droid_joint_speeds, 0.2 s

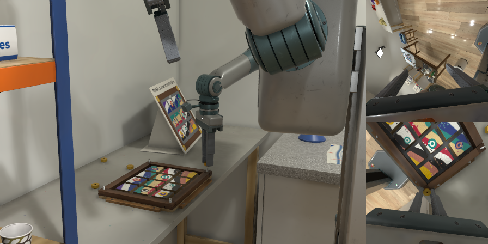R joints 42 82 -76 133 61 -71 -159, 339 -419 62, 0 0 -100, 57 -82 0, 25. L joints 157 16 -135 132 150 -99 75, 274 261 519, -41 65 -64, -1 -70 -71, 128. Torso joints 876. Base. Camera 35 999 539, 26 -94 -23, -96 -27 1

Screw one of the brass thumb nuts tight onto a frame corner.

[-0.03, -0.02, -0.03, -0.03, -0.05, 0.04, 0.01, 1.00, 0.00, 0.00, 0.00, 0.00, 0.00, 0.00, 0.00, 0.00, 0.000, 0.000, 0.000, 0.00]
